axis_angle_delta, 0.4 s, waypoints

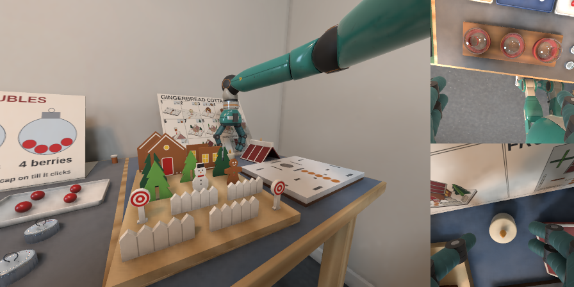R 596 -416 52, 0 1 -100, -23 -97 -1, 62, tips 0 -40 145, 12 39 147, -12 39 147. L 355 323 296, 0 0 -100, 0 -100 0, 126, tips 0 75 145, 12 -74 147, -12 -74 147. Base. Head -34 10. Camera 168 -52 168, 81 -55 -18, -56 -83 0

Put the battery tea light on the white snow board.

right position: 0.0 0.1 -2.3; rotation: -0.43 -0.50 0.75 0.4; gripper: 6.2; thumb: 0.0 0.0 0.0; index: 0.0 0.0 -0.1; middle: 0.0 0.0 -0.1
head: -0.1 0.1
